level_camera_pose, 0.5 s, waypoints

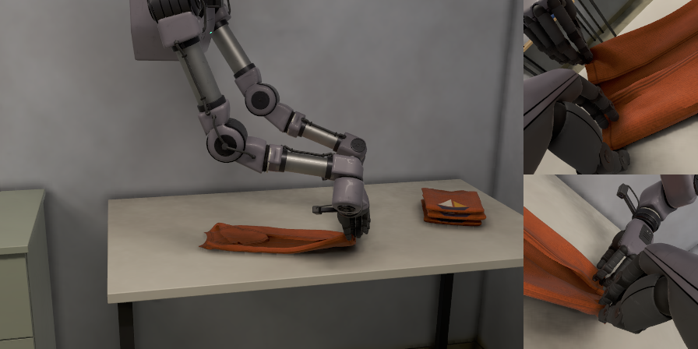R 239 667 1702, 14 96 26, 14 -28 95, 0, tips 15 41 125, 21 54 126, 5 53 127, -11 47 122, -28 48 109. L 256 714 1840, 0 100 -7, 0 7 100, 37, tips 15 -21 124, 23 -73 126, 5 -72 125, -13 -73 122, -34 -74 110. Base. Camera 730, 0 28 96, 100 -1 0
R560667676514596526514472595000t500500500i500500500m500500500r500500500l500500500 L564678710500600493500507600037t500500500i500500500m500500500r500500500l500500500 B500500500

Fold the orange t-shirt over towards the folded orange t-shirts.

Rt504532483i499481491m500489494r499501500l500501500 L564679710500600493500507600030t499496500i500502499m500503500r500505500l501503500
